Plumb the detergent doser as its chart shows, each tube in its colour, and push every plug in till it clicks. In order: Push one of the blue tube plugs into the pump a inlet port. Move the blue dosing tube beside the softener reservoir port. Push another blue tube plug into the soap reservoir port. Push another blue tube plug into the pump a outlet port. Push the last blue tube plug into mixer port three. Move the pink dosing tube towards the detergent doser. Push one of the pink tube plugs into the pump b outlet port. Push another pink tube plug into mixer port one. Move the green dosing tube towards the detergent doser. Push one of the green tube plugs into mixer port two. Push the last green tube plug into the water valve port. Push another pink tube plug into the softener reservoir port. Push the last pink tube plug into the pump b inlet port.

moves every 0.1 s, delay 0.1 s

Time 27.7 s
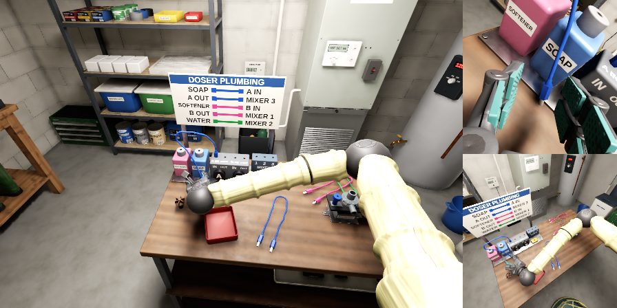C539 R467664410483551584591475534049e591600367

hold
hold
R500502503502502500496
R501504506505503499486
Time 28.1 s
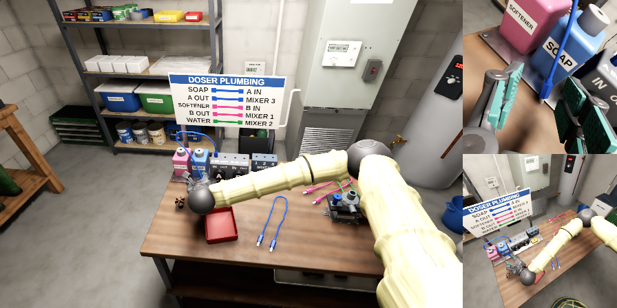C539 R467664411483551585591474533048e591600367

R501507509509505499500
R502509510512507499493
R502510511511507499500
R501508512509506499500
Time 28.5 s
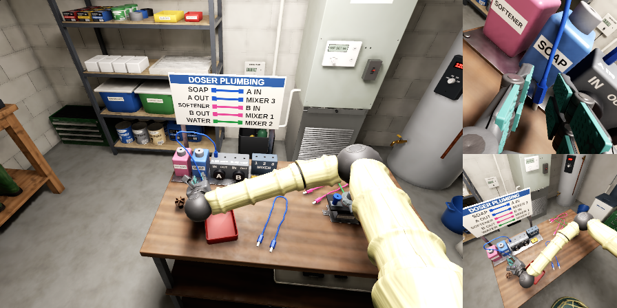C539 R468667415490539591592469523027e587604368

R500506513506503500500
R500505513503501500500
R500503510
R499502506
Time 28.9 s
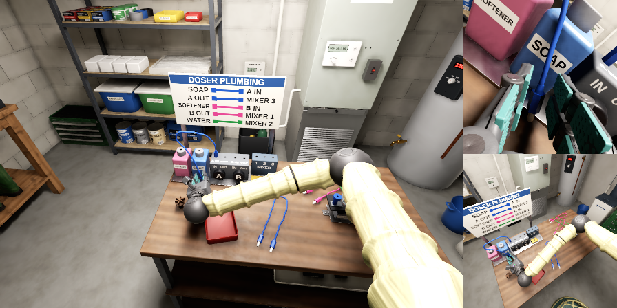C539 R468670420495532594593468517027e583607368

R499501503
hold
hold
R500500500500500500473
hold
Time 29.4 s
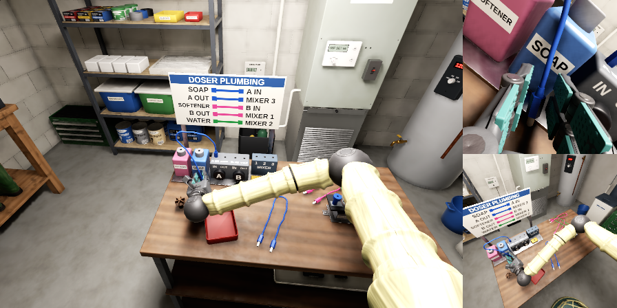C539 R468671422494532594593468517027e583607368

hold
hold
R499498498
R500490494
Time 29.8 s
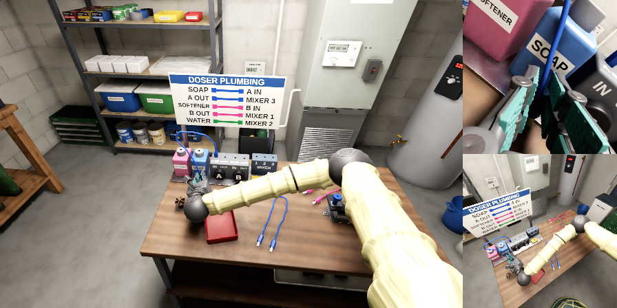C539 R468671422494532594593468517015e583608368

R500481491
R501477489e506492500
R501478489
R500487494
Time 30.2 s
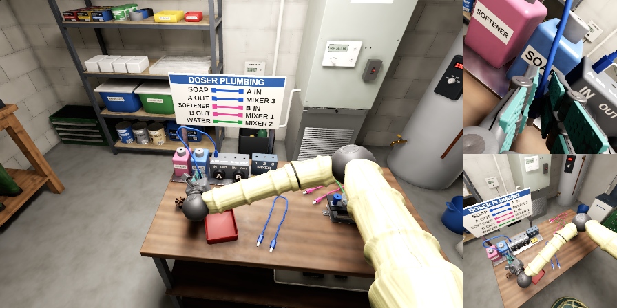C539 R468664418494533594593468517015e584605368

R500495498
hold
R500500500
hold
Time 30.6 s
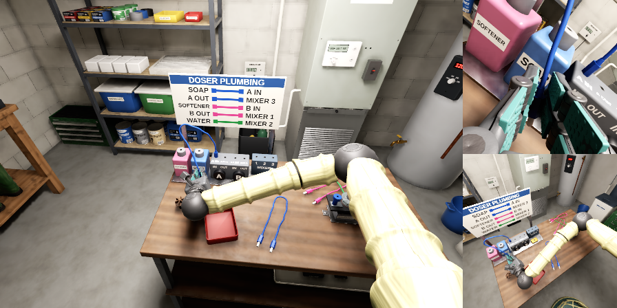C539 R469661416494533594593468517015e585604368

hold
R499495501501501501500
R499487501502502503500
R498476503504504506500
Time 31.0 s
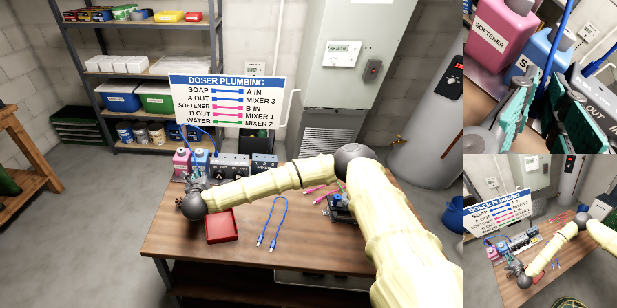C539 R468659417495532595594469515015e585604368

R497465505507506508500
R494457509509507510500
R491453513510508512500
R491458519511508512500
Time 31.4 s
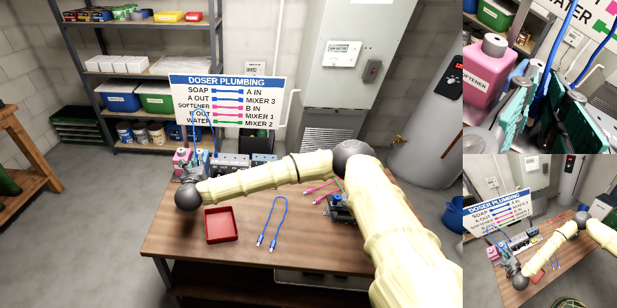C539 R467643420500521598598481504015e583601369

R492468526512507511500
R495482531511506509500
R498494532508504507500
R501501527505502504500
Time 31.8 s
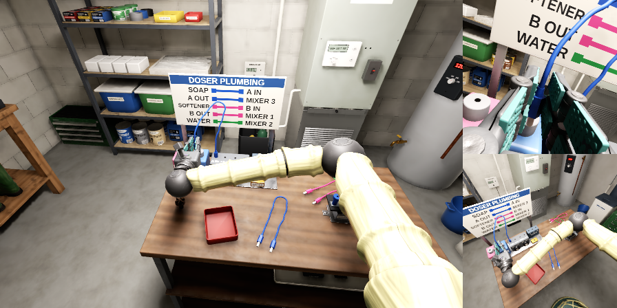C539 R464632433509505599600498491015e575601371

R501504518503501502500
R501504509
hold
R500500500500500500500
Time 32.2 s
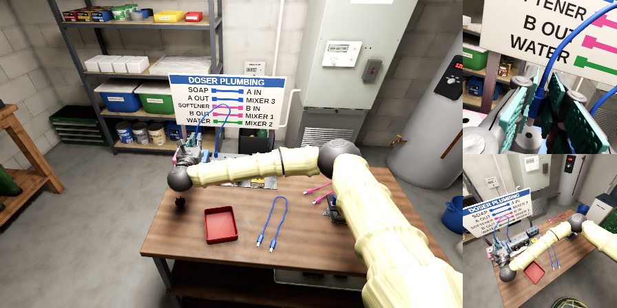C539 R464633439510503599600500490015e574602371

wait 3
R500502499
R501504498
R501505498
R501505498
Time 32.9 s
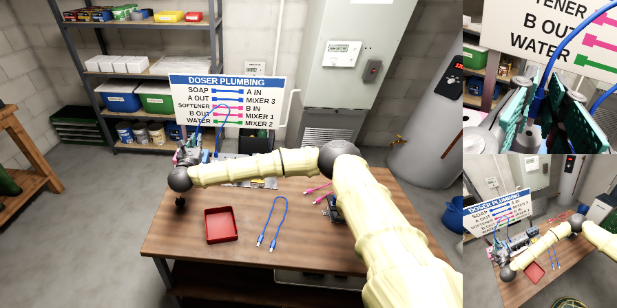C539 R465634438510503599600500490015e575603371

R501505498
R501505498
R501504500
R501503501
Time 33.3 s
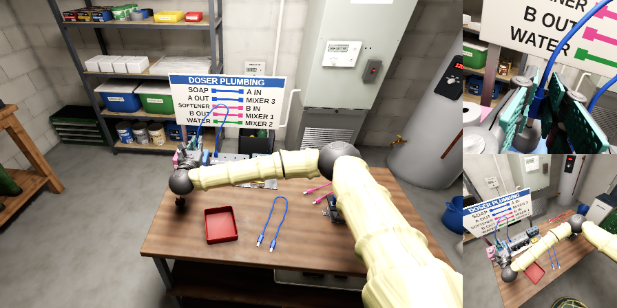C539 R465636438510503599600500490015e575604370

R500502502
R500502502
R500502502
R501502502
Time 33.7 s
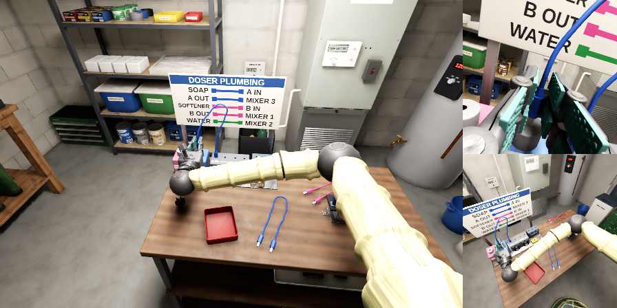C539 R465637438510503599600500490015e575604370

R501502502
R500499500
hold
hold
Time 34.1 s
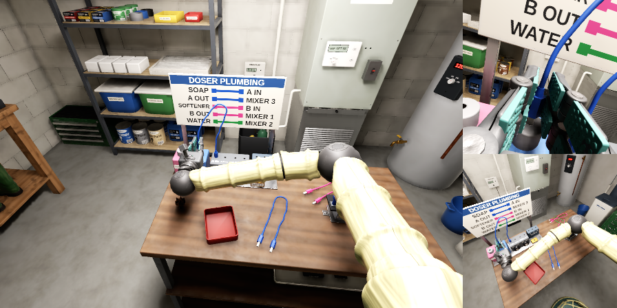C539 R465638439509503600600500491015e575605370

hold
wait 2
R500503500
R500506500
R500505500
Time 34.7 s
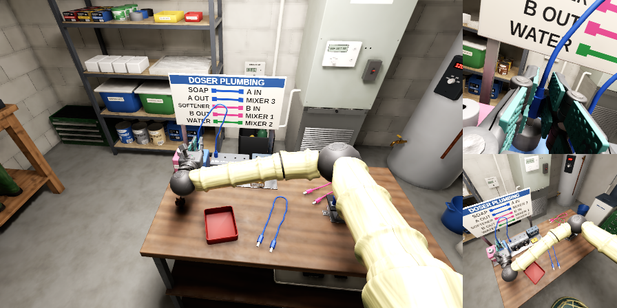C539 R465638439510503599600500490015e575605370

hold
hold
R500507500
R500510500499500500500
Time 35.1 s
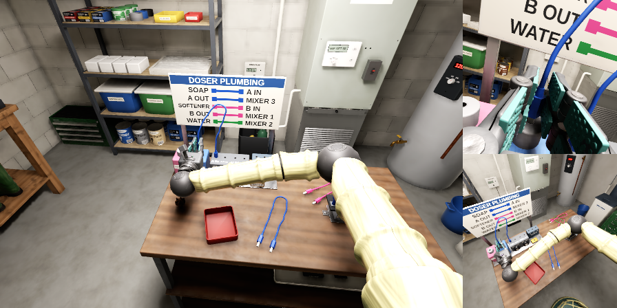C539 R465639439510502600600500490015e574605370

R500512500498500500500
R500513500
R500516500496500500500
R500519500
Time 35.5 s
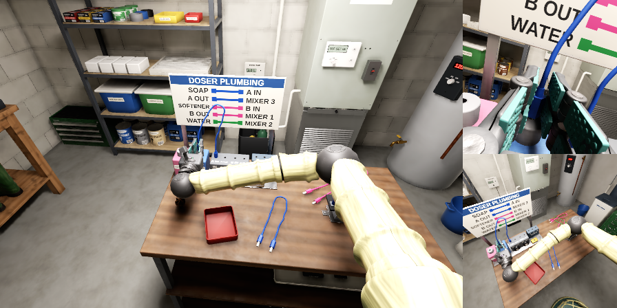C539 R465641439510502599600501490015e574606371

R500521500495500500500
R500522500
R500522500494500500500
R500521501494500500500
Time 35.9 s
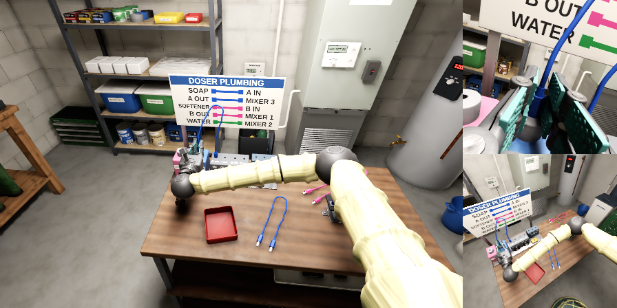C539 R465642440510503600600501490015e574607371

R500516501496500500500
R500512501498500500500
R500508501499500500500
R500505501500500500500
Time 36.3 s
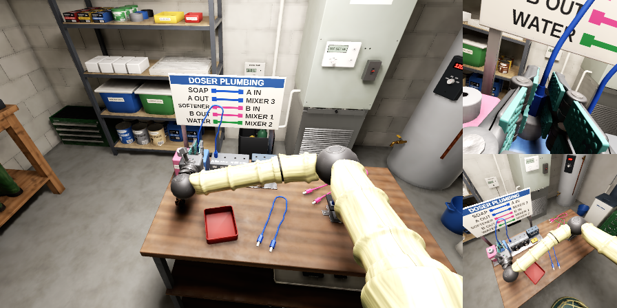C539 R465642439509503600600500491015e574607371

hold
R500504501
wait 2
R500502501
R500499501500500500510
R500499501500500500509
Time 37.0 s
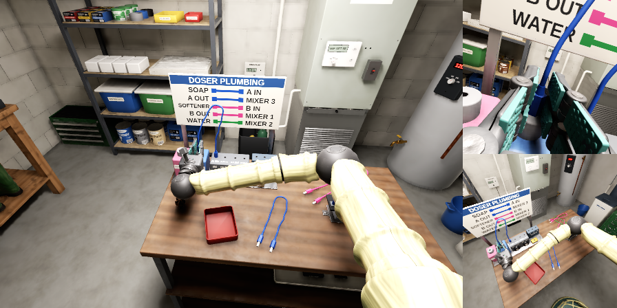C539 R465642439509503599600500491015e574606370

hold
hold
R500500499
R500500496
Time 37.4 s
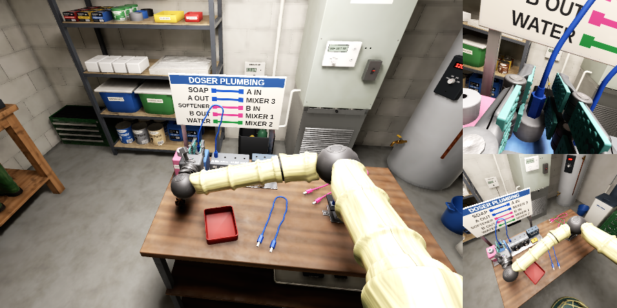C539 R465642439509503600600500491024e574606370

R499499492
R498497484499500500500
R498495477497501500503
R503495469491502501500
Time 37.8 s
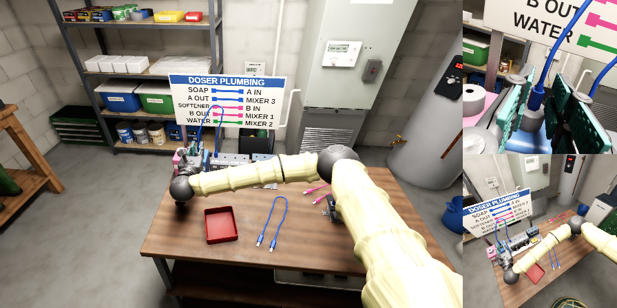C539 R465641434510504599600500490024e575606370

R508497462486503502506
R519500458480505503500
R530504456474506504509
R538508455471507505500
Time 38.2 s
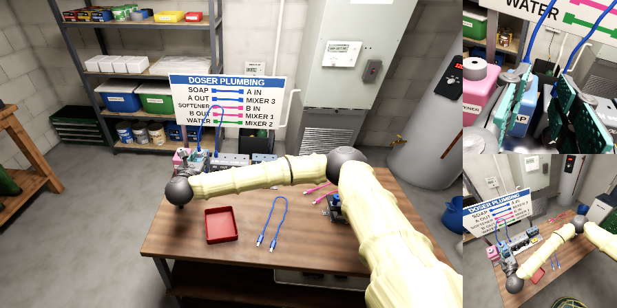C539 R471640417514529595599501485036e580607369

R544511455470507505509
R546512455470507506500
R546511455470507507506e547496484
R546511455470507508500e549469487
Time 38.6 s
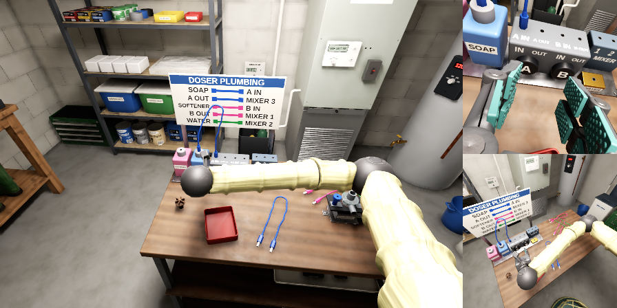C539 R489645397517568572597501476055e596611363

R546511454470507508500e553456485
R546511453470507509500e554471476
R546510454470507510500e557493466
R544512457472507510500e555504461
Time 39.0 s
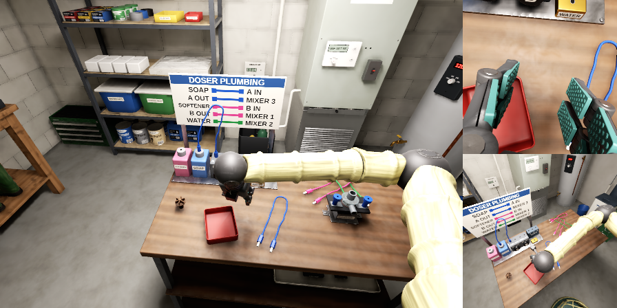C539 R512650375510595530594501465058e625599351

R539515461475506509503e551506460
R530519469481505507500
R520521478487503505500
R511519489493502502500
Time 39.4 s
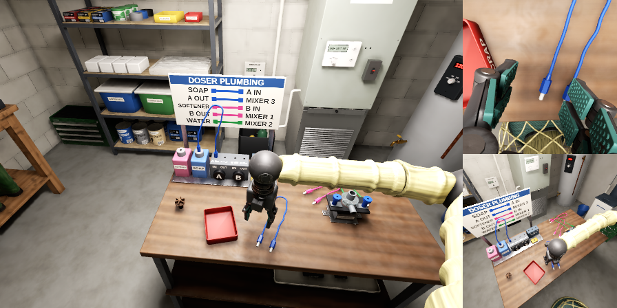C539 R524657362501600505591501459061e640601339

R505515496497501501500
R500508499
R499503500
hold
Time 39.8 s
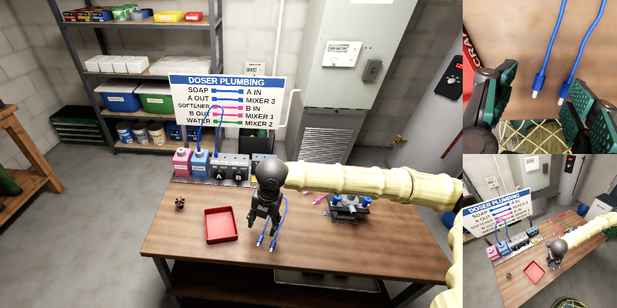C539 R526662360499600500591501458061e644602335

R500500500
R500500500500500500493
R500503500
R500508499500500499482
R500514499500501499500
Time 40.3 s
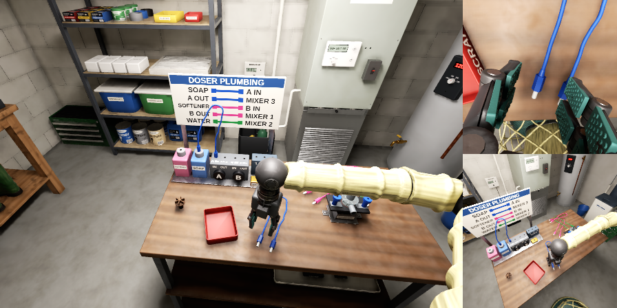C539 R526663360499600500591501458054e644603335

R501518500500501500488
R501519500500501500500e500510497
R501518500e500511497
R500517499
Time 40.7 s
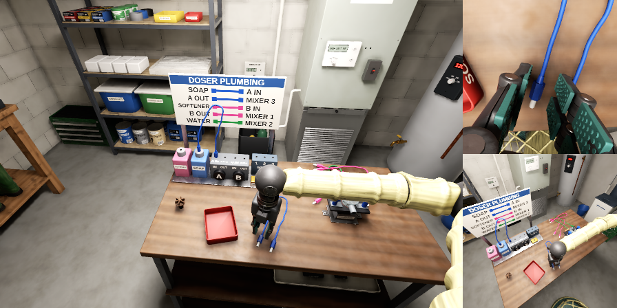C539 R527670360500600500590500457030e643605334

R500514500
R499510500
R500507500
R500504499
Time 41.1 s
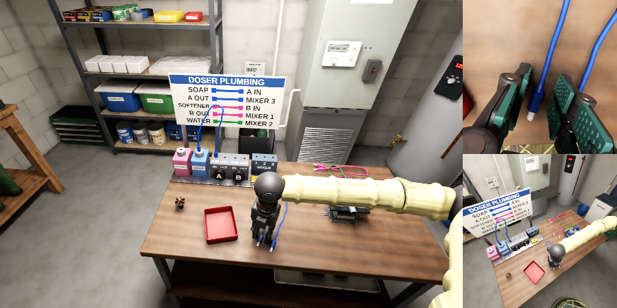C539 R527676360500600500590500456030e643608334

hold
hold
R500500500500500500470
hold
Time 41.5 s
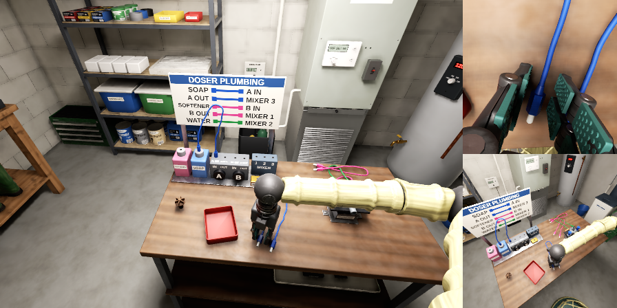C539 R527677360500600500590500456030e643608334

hold
R499499500
R499498500
R499490500
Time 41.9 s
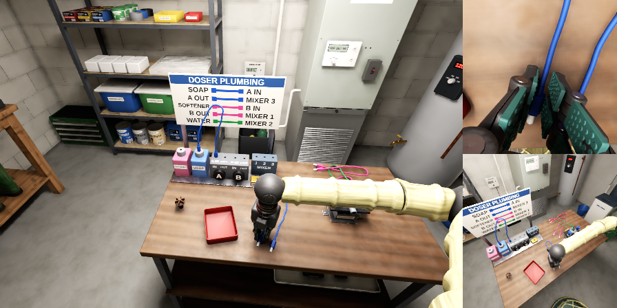C539 R527677360500600500590500456015e643608334

R500481500
R500477500
R499478499e500494501
R499487499
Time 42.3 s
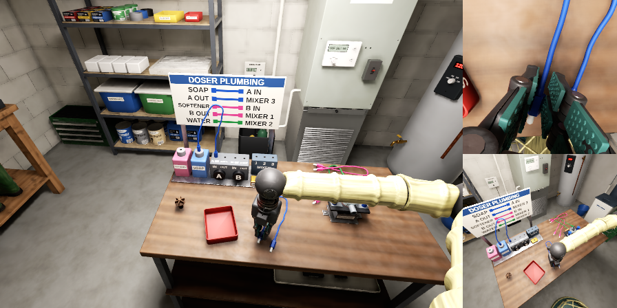C539 R527670360500600500590500456015e644605334

hold
R500500500
hold
R499499500
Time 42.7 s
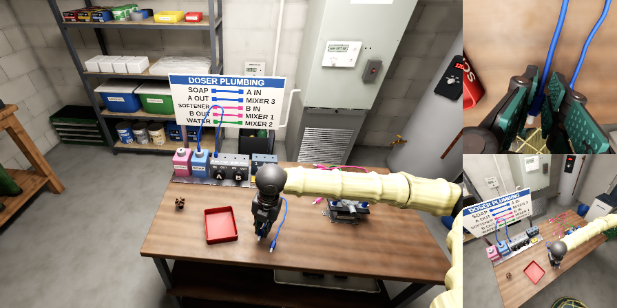C539 R527667360500600500590500456015e644605334

R498494503502499499500
R496488507505498498500
R493479513510495495500
R491472519516493493500
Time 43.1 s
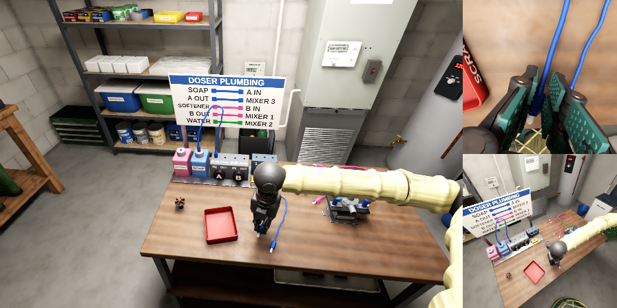C539 R526664362502600505591500459015e643604335

R486469527521492492500e480490521
R481471534524490492500e476492523
R476476538526490492500e471493525
R471481539527490493500e469496524
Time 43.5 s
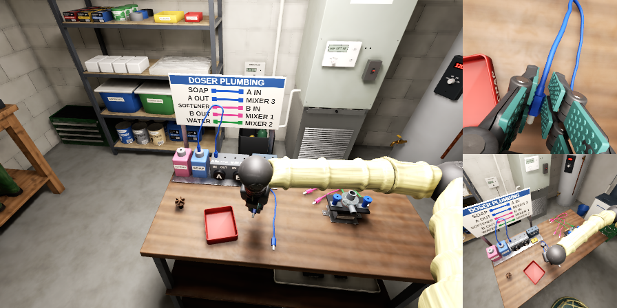C539 R518650377511590541596500473015e631598347

R465482534528490494500
R461481529529490494500
R458479526529492495500
R458477526529494496500
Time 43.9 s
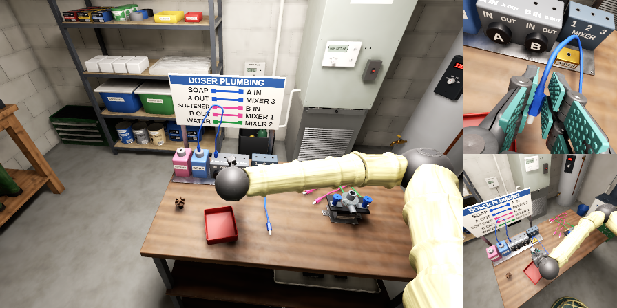C539 R504643389511569572599500485015e620597355

R465481532529496497500
R473486539529498497500
R484495546528499497500
R493502550527499498500
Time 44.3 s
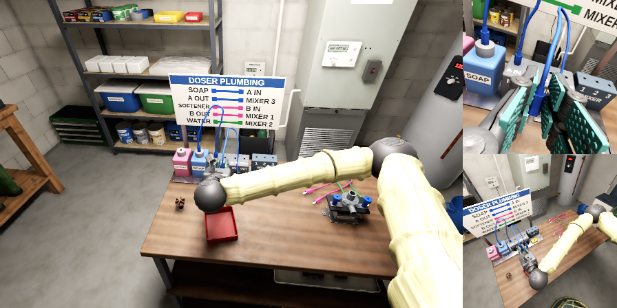C539 R491636405510533594599500490015e603595364

R500507552522499498500
R504511552516500499500
R504512547509500499500
R504512540504499499500
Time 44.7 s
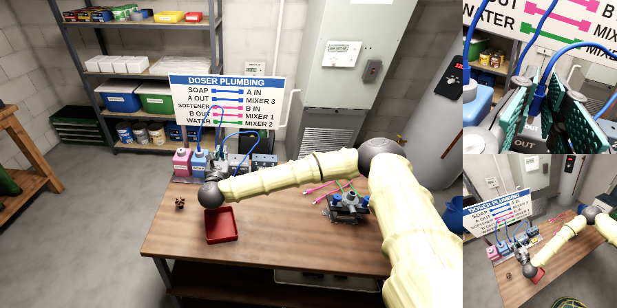C539 R491639429510503599599500490015e597597365

R504510529
R503508519
R502504509500500500500
hold
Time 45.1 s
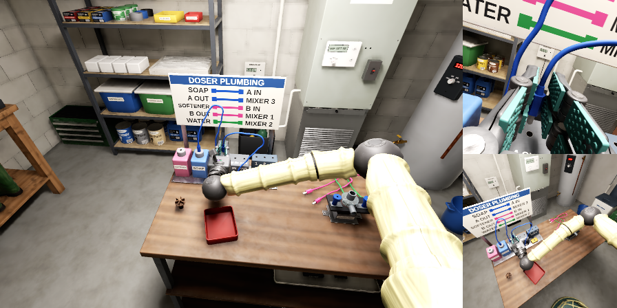C539 R492642438510501600600500490015e597598366

hold
hold
R500501500
hold
R500502499
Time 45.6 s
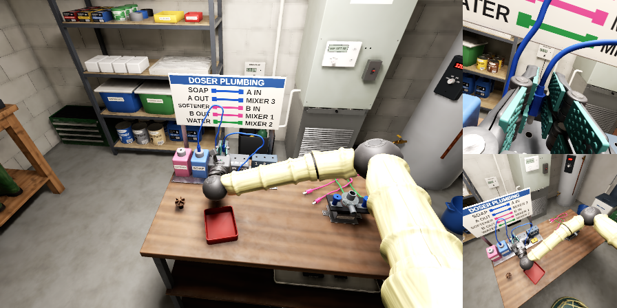C539 R492643438510501600600500490015e597598366

R500503498
R501504498
R501504499499500500500
R501504499
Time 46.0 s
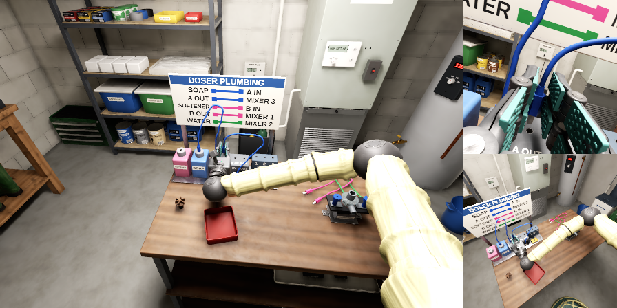C539 R492644438510502600600500490015e597599366

R500504499
R500504499
R501504499
R501503500
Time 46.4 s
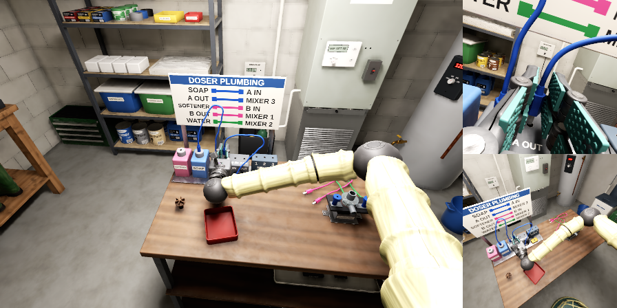C539 R492646438510502600600500490015e597600365

R501502502
R500502502
R500502502
R500502502
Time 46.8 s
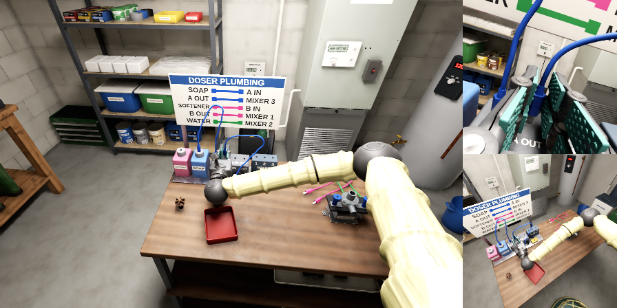C539 R493648438510502600600500490015e597600365

R500500500
hold
hold
hold
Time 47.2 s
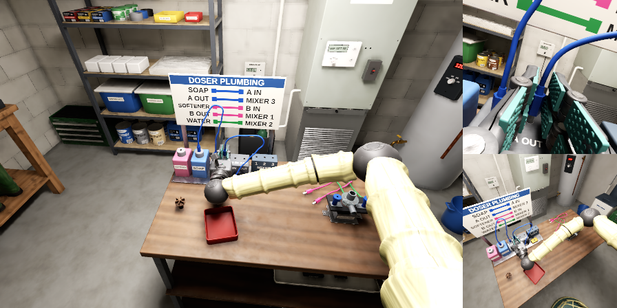C539 R493648438510502600600500490015e597600365

hold
hold
R500502500
R500505500
R500505500
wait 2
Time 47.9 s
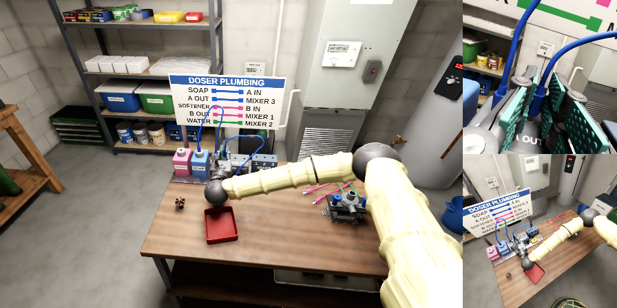C539 R493649438510502600600500490015e597601365

R500506500
R500510500499500500500
R500512500498500500500
R500513500497500500500
